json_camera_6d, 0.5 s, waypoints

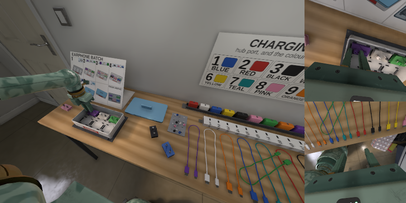R 476 272 192, 1 70 71, 94 23 -24, 56. L -374 46 600, -1 71 70, 96 21 -20, 21. Base. Camera 1260, 0 -71 -70
{"right": {"position": [0.476, 0.272, 0.192], "rotation": [0.337, -0.670, 0.662, 0.941, 0.235, -0.242], "gripper": 0.056}, "left": {"position": [-0.374, 0.046, 0.600], "rotation": [0.289, -0.672, 0.682, 0.957, 0.210, -0.199], "gripper": 0.021}, "base": [0.000, 0.000, 0.000]}

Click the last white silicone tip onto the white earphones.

{"right": {"position": [0.477, 0.272, 0.193], "rotation": [0.337, -0.669, 0.662, 0.941, 0.235, -0.242], "gripper": 0.056}, "left": {"position": [-0.354, 0.026, 0.577], "rotation": [0.288, -0.673, 0.681, 0.958, 0.209, -0.199], "gripper": 0.018}, "base": [0.000, 0.000, 0.000]}
